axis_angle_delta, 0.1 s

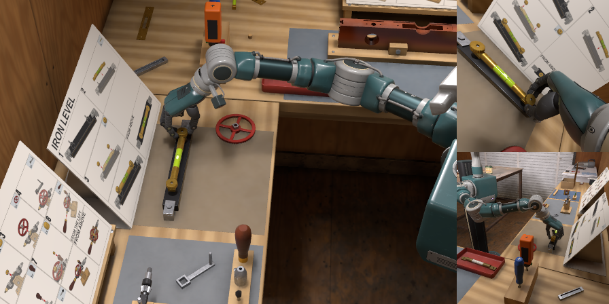R 747 -26 58, 0 0 -100, 83 57 0, 21, tips 15 28 124, 24 64 126, 6 64 125, -10 40 65, -21 39 59. Base. Camera 29 1102 1426, 31 -60 -74, -89 -45 -1

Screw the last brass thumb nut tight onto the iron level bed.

position: 0.0 0.0 0.0; rotation: 0.03 0.00 -1.00 9.9; gripper: 0.4; thumb: 0.2 2.4 -0.9; index: -0.2 -1.2 -0.4; middle: -0.1 -0.9 -0.4; ring: 0.0 0.0 -0.3; little: 0.0 0.1 -0.2
base: 0.0 0.0 0.0
